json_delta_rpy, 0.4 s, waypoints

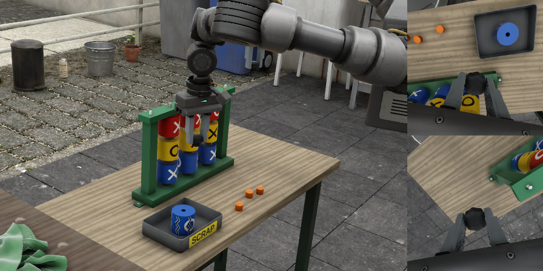R 505 -132 316, 0 0 -100, 62 78 0, 29. L 527 271 214, 0 0 -100, 62 79 0, 29. Base. Camera 56 1536 783, 31 -87 -38, -93 -36 6

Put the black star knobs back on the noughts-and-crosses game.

{"right": {"position": {"x": 35.4, "y": 56.1, "z": -9.3}, "rotation": {"roll": 0.0, "pitch": -0.3, "yaw": 5.5}, "grip": 0.17}, "left": {"position": {"x": 68.2, "y": 4.1, "z": 72.2}, "rotation": {"roll": 0.0, "pitch": 0.3, "yaw": 41.7}, "grip": 0.16}, "base": {"forward": -0.2, "left": 0.0, "turn_left": 0.0}}
